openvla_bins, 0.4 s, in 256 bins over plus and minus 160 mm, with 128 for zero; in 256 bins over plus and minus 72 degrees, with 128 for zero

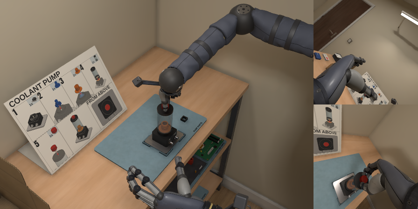R 31 1 1208, -1 73 68, 5 -68 73, 19, tips 15 30 124, 24 64 125, 6 63 125, -10 43 56, -22 42 51. L -1 141 780, -40 -70 59, 89 -14 44, 96, tips 15 12 123, 21 -106 124, 4 -106 125, -13 -107 122, -28 -104 102. Camera 1860, 0 -73 -68

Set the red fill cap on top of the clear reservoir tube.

128 127 127 128 129 129 70 127 116 131 129 136 129 128 136 130 128 128 128 128 128 128 128 128 128 128 128 128 255 128 128 128 128 128 128 128 128 128 128 128 128 128 128 128
